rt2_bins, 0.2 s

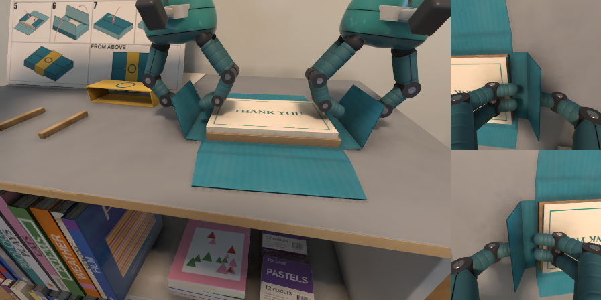R 475 -91 76, -1 10 -99, -9 99 10, 20, tips 0 -20 130, 12 18 131, -12 18 131. L 457 116 78, -1 -11 -99, 0 99 -11, 20, tips 0 19 130, 12 -18 130, -12 -18 130. Base. Head 11 32. Camera 174 17 190, 84 16 -52, 19 -98 0

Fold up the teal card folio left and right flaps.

0 128 128 128 128 128 128 215 128 128 128 128 127 128 128 127 128 128 128 128 128 128 128 215 128 126 128 128 129 128 128 129 128 128 128 128 128 128
